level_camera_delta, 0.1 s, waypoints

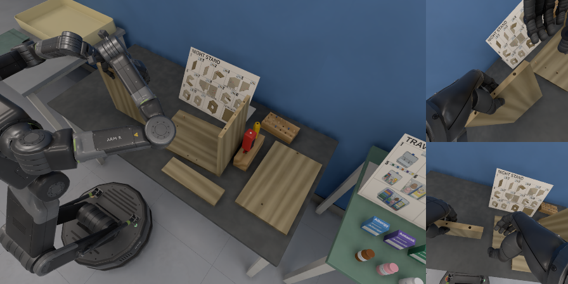R -330 679 770, -40 91 6, 71 27 65, 44, tips 15 17 124, 21 77 125, 4 76 125, -12 77 122, -28 80 109. L -439 734 869, 0 100 0, -72 0 -69, 9, tips 18 -34 124, 21 -59 126, 5 -56 125, -12 -52 122, -28 -53 109. Base. Camera 1050, 0 83 56, 100 0 0

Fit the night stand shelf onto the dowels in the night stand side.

R501501500499500500501t500500500i500500500m500501500r500500500l500500500 L506485504501527501491t504454472i498529486m501512493r501506497l500499500 B500500500
